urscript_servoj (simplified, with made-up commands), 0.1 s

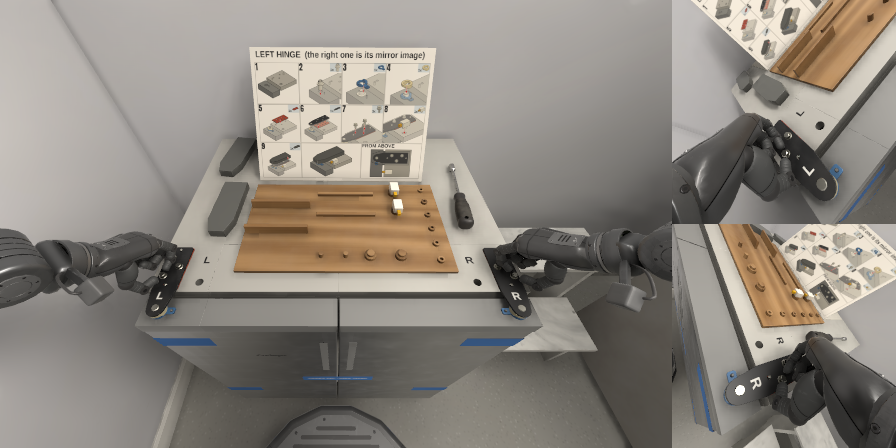R joints 114 92 -119 121 94 -43 -17, 392 -341 8, 2 2 -100, 76 64 3, 6, tips 17 32 106, 18 63 108, 7 43 74, -10 40 65, -21 39 59. L joints 107 93 -114 129 66 -44 25, 391 335 6, 3 -1 -100, -94 34 -3, 6, tips 17 -32 106, 18 -63 108, 7 -43 74, -10 -41 65, -22 -40 58. Torso joints 224. Base. Head 0 43. Camera 126 0 467, 65 0 -76, 0 -100 0
right: servoj([1.9913, 1.6129, -2.0822, 2.1034, 1.6445, -0.7453, -0.2912])
right: rq_move(238)
right: set_thumb([0.017, 0.032, 0.106])
right: set_index([0.018, 0.063, 0.108])
right: set_middle([0.007, 0.043, 0.074])
right: set_ring([-0.010, 0.040, 0.065])
right: set_little([-0.021, 0.039, 0.059])
left: servoj([1.8669, 1.6260, -1.9851, 2.2581, 1.1470, -0.7640, 0.4375])
left: rq_move(238)
left: set_thumb([0.017, -0.032, 0.106])
left: set_index([0.018, -0.063, 0.108])
left: set_middle([0.007, -0.043, 0.074])
left: set_ring([-0.010, -0.041, 0.065])
left: set_little([-0.022, -0.040, 0.058])
set_torso([0.224])
set_base([0.000, 0.000, 0.0000])
set_head([0.0014, 0.7514])

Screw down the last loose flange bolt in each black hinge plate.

right: servoj([1.9670, 1.5292, -2.0656, 1.9549, 2.0100, -0.8607, -0.8532])
right: set_thumb([0.017, 0.031, 0.106])
right: set_index([0.018, 0.063, 0.107])
right: set_ring([-0.010, 0.041, 0.066])
right: set_little([-0.021, 0.040, 0.059])
left: servoj([1.8410, 1.5775, -1.9809, 2.3608, 0.8134, -0.9701, 1.0330])
left: set_thumb([0.017, -0.031, 0.106])
left: set_index([0.017, -0.063, 0.108])
left: set_ring([-0.010, -0.040, 0.065])
left: set_little([-0.021, -0.040, 0.059])
set_base([0.000, 0.000, 0.0002])
